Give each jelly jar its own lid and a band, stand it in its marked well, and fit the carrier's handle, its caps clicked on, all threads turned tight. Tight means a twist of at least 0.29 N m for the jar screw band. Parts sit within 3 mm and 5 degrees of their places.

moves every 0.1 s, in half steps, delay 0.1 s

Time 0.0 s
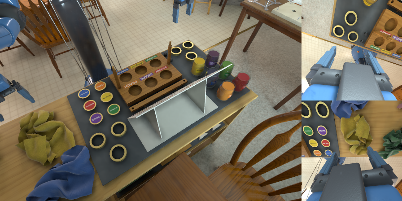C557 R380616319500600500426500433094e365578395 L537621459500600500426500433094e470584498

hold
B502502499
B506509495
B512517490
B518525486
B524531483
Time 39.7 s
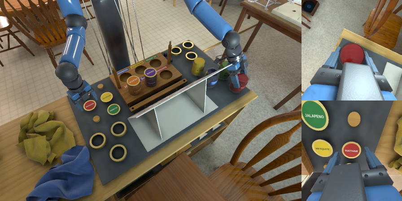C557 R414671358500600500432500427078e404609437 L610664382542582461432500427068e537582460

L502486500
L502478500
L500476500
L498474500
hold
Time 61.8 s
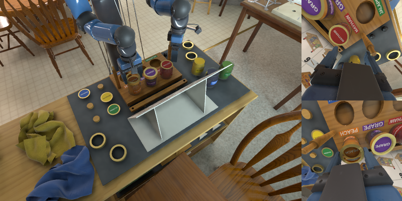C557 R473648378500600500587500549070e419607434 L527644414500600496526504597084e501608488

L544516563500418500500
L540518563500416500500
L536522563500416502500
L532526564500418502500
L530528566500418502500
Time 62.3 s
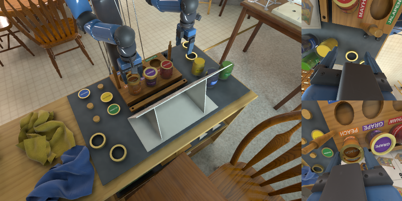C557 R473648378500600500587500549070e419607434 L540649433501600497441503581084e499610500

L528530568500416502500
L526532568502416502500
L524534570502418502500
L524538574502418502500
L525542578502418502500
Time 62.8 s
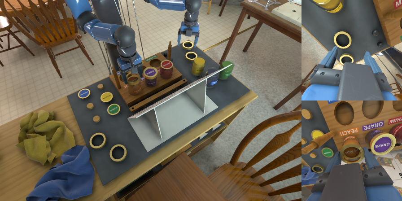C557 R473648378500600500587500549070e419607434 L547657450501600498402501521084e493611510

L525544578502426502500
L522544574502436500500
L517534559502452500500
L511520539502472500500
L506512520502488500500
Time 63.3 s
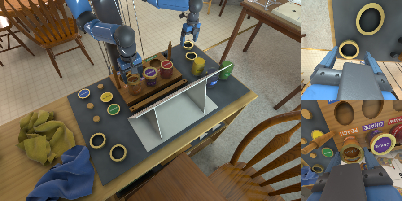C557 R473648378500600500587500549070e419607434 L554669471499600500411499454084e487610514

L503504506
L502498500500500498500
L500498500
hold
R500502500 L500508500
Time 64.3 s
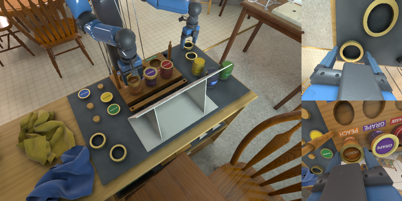C557 R473651378500600500587500549070e419607435 L555676473500600500413500452084e486610514

L500506500
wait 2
L500500500500500500460
L500500500500500500460
L500500500500500500460
hold
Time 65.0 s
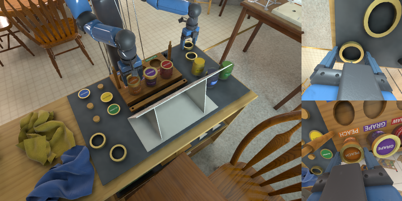C557 R473651378500600500587500549070e418607435 L555677473500600500413500452084e486610514

hold
L500500500500500500490
L500500500500500500490
L500500500500500500490
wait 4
R500504500500510500500
R500506500500522500500
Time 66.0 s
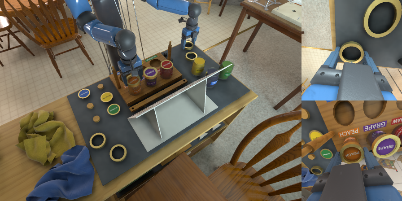C557 R473651378500600500587500549070e418607435 L555677473500600500413500452071e486610514

R500506500500544500500
R500506500502566500500
R500506500502586500500
R500508500502598500500
R502508500500604500500
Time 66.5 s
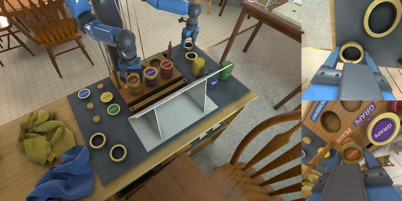C557 R473652378500600500600500491070e418607435 L555677473500600500413500451071e486610514

R502508500500606500500
R500508500500604500500
R500506500500604500500
R500506500500606500500
R500506500500606500500
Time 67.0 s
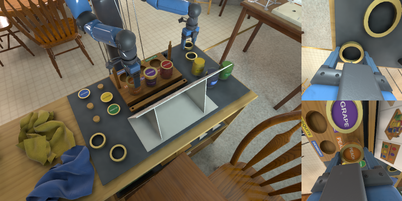C557 R473652378500600500546500411070e419607435 L555677473500600500413500452071e486610514

R500506500500604500500
R500506498500604500500
R500506498500606500500
R500506500500606500500
R500506500500604500500
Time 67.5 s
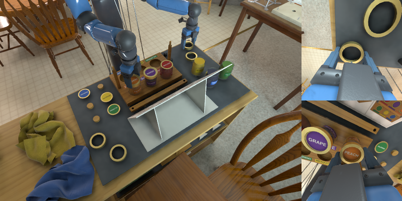C557 R473652378500600500450500413070e419607435 L555677473500600500413500451071e486610514

R500506500500604500500
R500506500500606500500
R500506500500606500500
R500506500500606500500
R500506500500604500500
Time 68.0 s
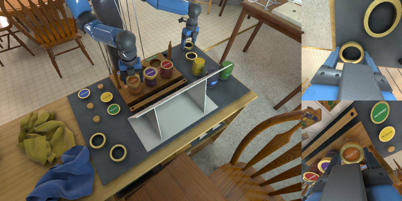C557 R473652378500600500401500486070e419607435 L555677473500600500413500452071e486610514

R500506500500604500500
R500506500500604500500
R500506500500606500500
R500506500500606500500
R500506500500606500500
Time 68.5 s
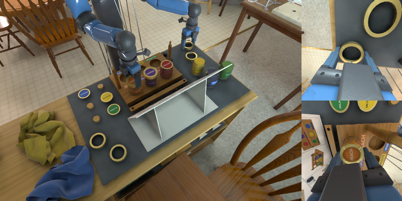C557 R473652378500600500443500582070e418607435 L555677473500600500413500452071e486610514

R500506500500604500500
R500506500500604500500
R500506500500602500500
R500506500500584500500
R500506500500560500514
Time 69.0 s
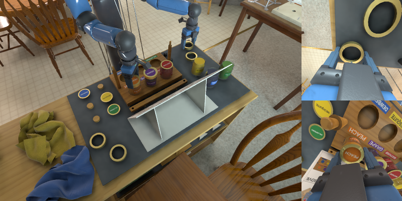C557 R473653378500600500528500596070e418608435 L555677473500600500413500452071e486610514

R500506500500532500500
hold
hold
hold
hold
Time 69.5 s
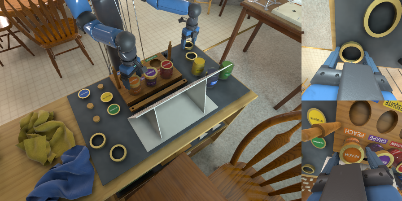C557 R473653378500600500554500584084e418608435 L555677473500600500413500452071e486610514

R500500500
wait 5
R500498500
R500486500
R500472502500498500497
R505464508498486498500
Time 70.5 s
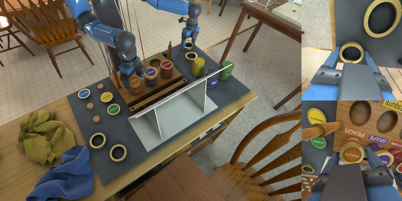C557 R473652378500600500554500584084e418608435 L555677473500600500413500452071e486610514

R511460515494472495500 L500498500
R521466530485450491500 L500486500
R530476546479430490500 L500476496500498500500
R532484547475422492500 L496470482500488500500
R530490546473422494500 L493466462500472500500
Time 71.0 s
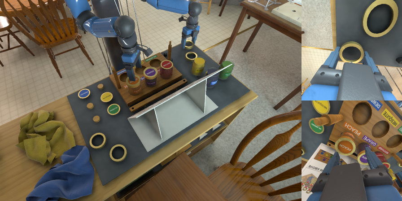C557 R477643384508599491519508598081e415609440 L555674472500600500413500451071e486610514

R528494542472422496500 L489460439500452500500
R525498538468424499500 L485456421498436500500
R527502538466424501500 L485454413498426500500
R527504536464426503500 L483458415498418502500
R525508534460428507500 L481460421498416502500
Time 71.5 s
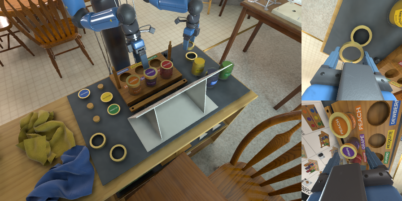C557 R485642396523593473448535578081e406611450 L551663455501600500447501415071e493611510

R525512534459430510500 L481462423498416500500
R527516534455430512500 L480464425498414500500
R529518532453432514500 L478466428498414502500
R531520529451436516500 L476468428498416502500
R532524527449438518500 L470468426500416500500
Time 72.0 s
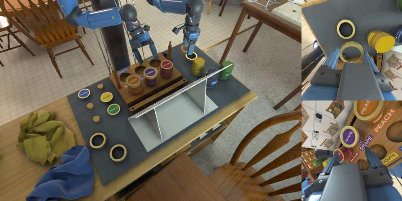C557 R493645405538582457412546509081e396610454 L545653434501600500526499403071e501610499

R536528527448440521500 L461470425500414500500
R538534527448442523500 L453474426498414502500
R540538523450450522500 L442482431498418502500
R539540515456460520500 L428492436500422500500
R534538497471476513500 L421502449500432500500
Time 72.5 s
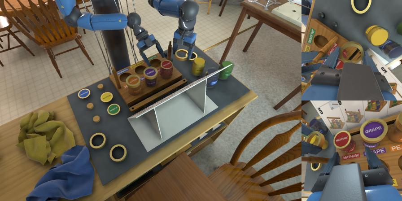C557 R504654412550566444419513443081e395610453 L533645413500600500588500452071e503607485

R527532482488490505500 L423510464500446500500
R520524480 L442512481498464502500
R513518485 L463510491498480502500
R507510491 L482506498
L496500500500498500500
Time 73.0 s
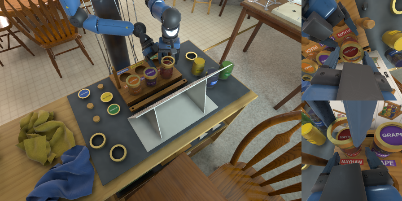C557 R511662409553561441425500433081e402611452 L516647404500600500600500495071e499606481

hold
hold
L500506500
L500512500
L500514500
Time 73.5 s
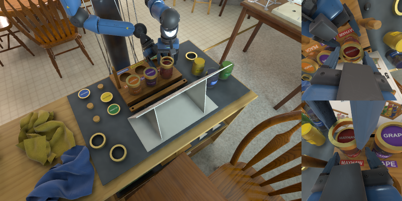C557 R511663409553562441425500433081e402611452 L515648404500600500600500496071e499606481

L500514500
L500512500
L500506500
L500502500
hold
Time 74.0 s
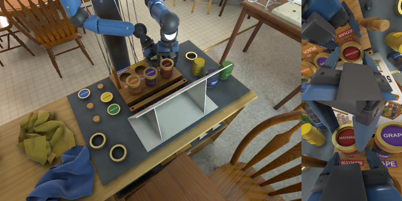C557 R511663409553562441425500433081e402611452 L515651404500600500600500496071e499606482

hold
L500504500500510500500
L500506500500522500500
L500508500500544500500
R500500500 L500508500500566500500
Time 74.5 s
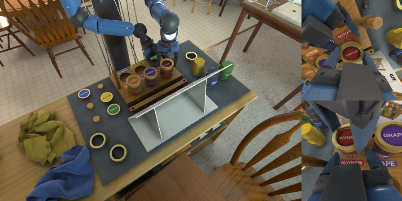C557 R511663409553562441425500433081e402611452 L515652404500600500599500483071e499606481

L500508500500586500500
L500508500500598500500
L500508500500604500500
L500508500500606500500
L500508500500604500500
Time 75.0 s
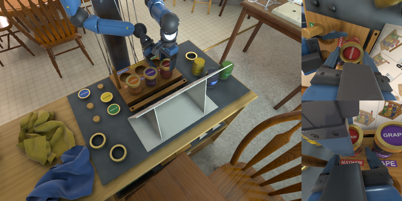C557 R511663409553562441425500433081e402611452 L515652404500600500550500414071e499606481

L500508500500604500500
L500508500500606500500
L500508500500606500500
L500508500500604500500
L500508500500604500500
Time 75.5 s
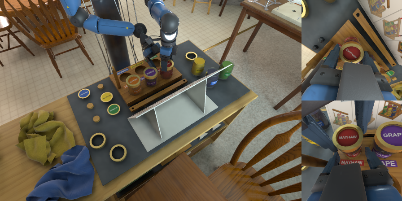C557 R511663409553562441425500433081e402611452 L515652404500600500463500407071e499606482

L500508500500606500500
L500508500500606500500
L500508500500606500500
L500508500500604500500
L500508500500606500500
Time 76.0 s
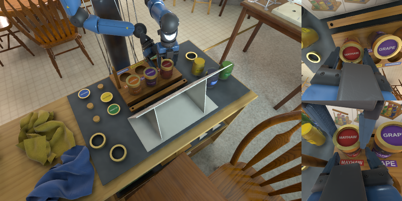C557 R511663409553562441425500433081e402611452 L515652404500600500400500491071e499606482

L500508500500606500500
L500508500502606500500
L500508500502604500500
L500508500500604500500
L500508500500606500500
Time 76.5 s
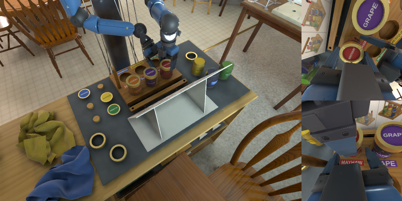C557 R511663409553562441425500433081e402611452 L515652404500600500439500579071e499606482

L500508500502606500500
L500508500502604500500
L500508500500604500500
L500508500500606500500
L500508500502606500500
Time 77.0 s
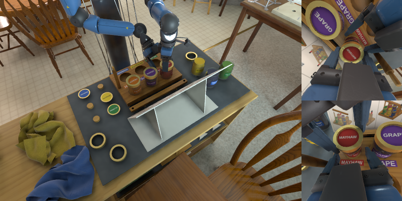C557 R511663409553562441425500433081e402611452 L515652404500600499525500597071e499606482

L500508500502602500500
L500508500500582500500
L500508500500558500500
L500506500502532500500
hold
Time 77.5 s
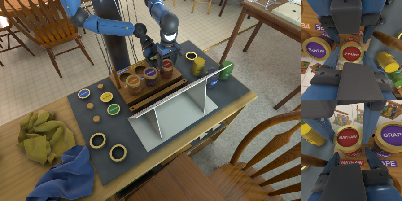C557 R511663409553562441425500433081e402611452 L515653404500600500589500545071e499606482

hold
L500500500500500500500
hold
hold
hold
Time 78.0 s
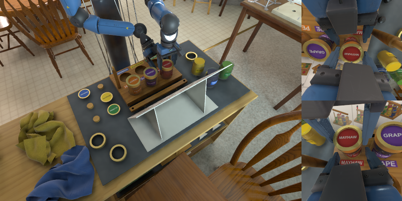C557 R511663409553562441425500433081e402611452 L515653404500600500590500544071e499606482

L500500498500500500513
hold
hold
hold
hold
hold
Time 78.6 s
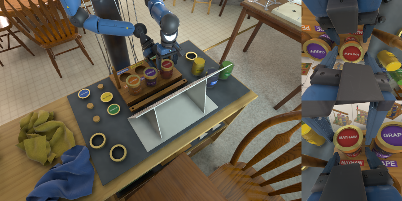C557 R511663409553562441425500433081e402611452 L515653404500600500590500544084e499606481

L500500502
L500500504500492500500
L500498504500480500500
L500498504500460500500
L500500502500438500500
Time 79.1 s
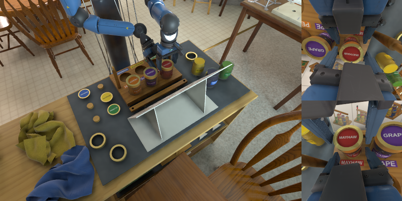C557 R511663409553562441425500433081e402611452 L515653404500600500586500550084e499606482

L500500500500420500500
L500500500500408500500
L500498500500402500500
L498498500502400500500
L498500500502400500500
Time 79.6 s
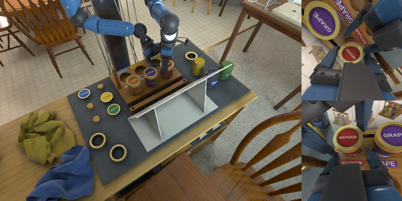C557 R511663409553562441425500433081e402611452 L515652405500600500516500599084e499606482

L500500500500400500500
L500500500500400500500
L500500500500400500500
L500500500500400500500
L500500500500402500500
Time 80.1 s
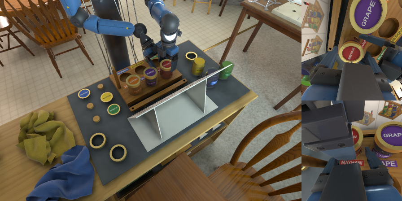C557 R511663409553562441425500433081e402611452 L515653405500600500428500569084e499606482

L500500500500418500500
L500500500500438500500
L500498500500464500500
hold
hold
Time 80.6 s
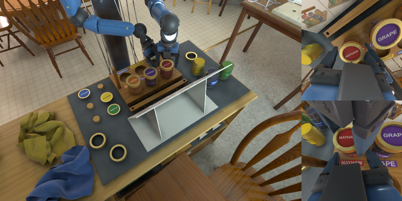C557 R511663409553562441425500433081e402611452 L515652405500600500402500517084e499606482

L500500500500500500460
L500500500500500500460
L500500500500500500460
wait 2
L500500502500500500490
L500500502500502500490
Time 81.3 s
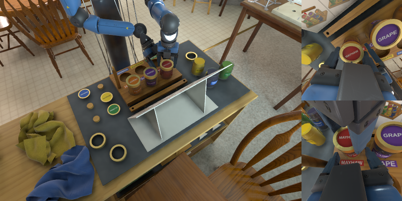C557 R511663409553562441425500433081e402611452 L515653404500600500402500517071e499606482

L500502500500508500490
L500506500500518500500
L500506500500538500500
L500506500500558500500
L500508500500576500500
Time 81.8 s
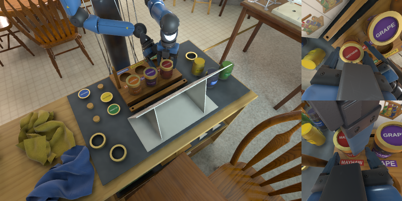C557 R511663409553562441425500433081e402611452 L515653405500600500405500533071e499606482

L500508500500588500500
L500508502500594500500
L500508502500598500500
L500508502500598500500
L500508502500596500500
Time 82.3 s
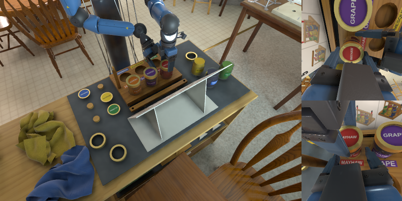C557 R511663409553562441425500433081e402611452 L515653404500600500469500595071e499606482

R507504491 L498508502500582500500
R519508482 L498508502500566500500
R522510478 L500506502500542500500
R522510478500498500500
R515510483
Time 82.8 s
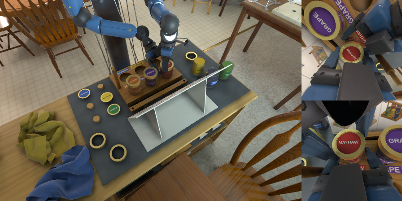C557 R515665405553562441426500433081e406611452 L515653404500600500528500596071e499606482

R511504489
R506502496
hold
hold
R500500500500500500460
R500500500500500500460
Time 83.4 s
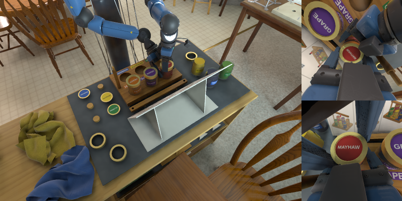C557 R517666403553562442426500433081e409610451 L515653404500600500528500596071e499606482

R500500500500500500460
R502500500500500500460
R502500500500500500490
R502500500500500500490 L498504502500508500500
R502500500500500500490 L498502502500518500500
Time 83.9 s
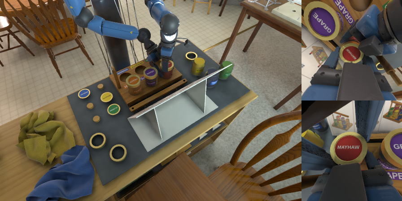C557 R516666403553562442426500433071e409610451 L515653404500600500528500596071e499606482

L498502502500534500500
L500502502500548500500
L500502502500552500500
L500502502500550500500
L500502502502546500500
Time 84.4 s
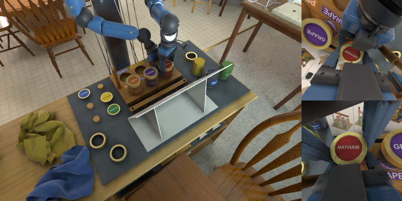C557 R516666403553561442426500433071e409610451 L515653404500600500562500578071e499606482

L500502502502540500500
L500502502500528500500
hold
hold
R502500500500496500510 L498502502502504500513
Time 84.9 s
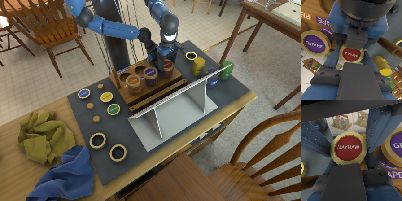C557 R516666403552561441425500434071e410610451 L515653404500600500578500563071e499606482

hold
hold
L500500502
hold
hold
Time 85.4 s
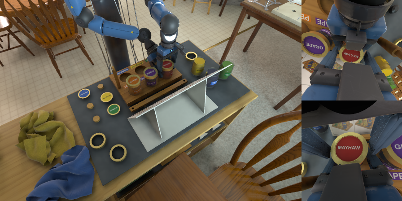C557 R517666403553562441426500433081e410610451 L515653405500600500579500562084e499606482

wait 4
L500498500
R493494507 L500488500
R485488515 L500474500500498500500
R476480526 L494466495500478500500
R469474535 L485462487500452500500
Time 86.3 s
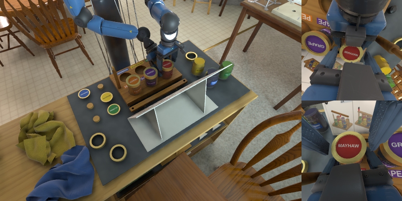C557 R515665404553562441426500433081e407610451 L515650405500600500579500562084e499606482

R465474535 L478466482498432500500
R462474529 L474474478498420500500
R449474518500502500500 L474482476500416500500
R432474504500506500500 L474488478500414500500
R426482484500508500500 L474492478500412500500
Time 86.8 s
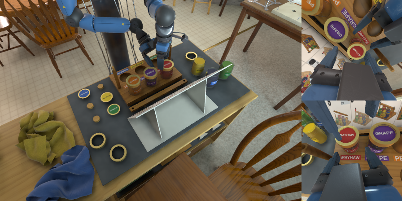C557 R504657413552562441425500433081e394610453 L509643400500600499525500597084e498604476

R431494464500508500500 L472496480500412502500
R445506448500508500500 L470502482500414502500
R461516443500508500500 L470508482500414500500
R486524451 L469514485500412500500
R509528465 L469518487500414500500
